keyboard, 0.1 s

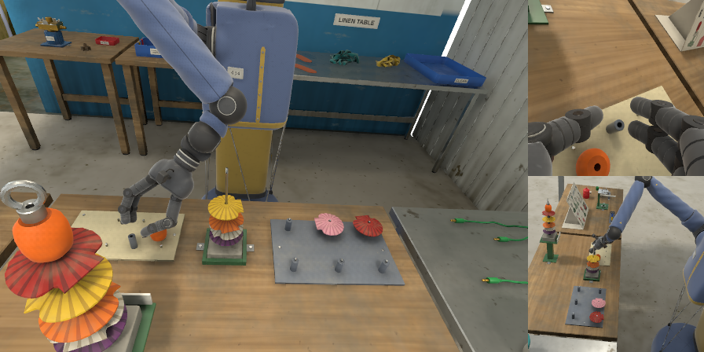R -256 547 507, -55 70 -45, -82 -35 45, 30, tips 0 -27 177, 15 26 179, -15 26 178. Base. Camera 655, 5 60 80, 100 -9 0

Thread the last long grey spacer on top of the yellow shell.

> a6 f7 e1
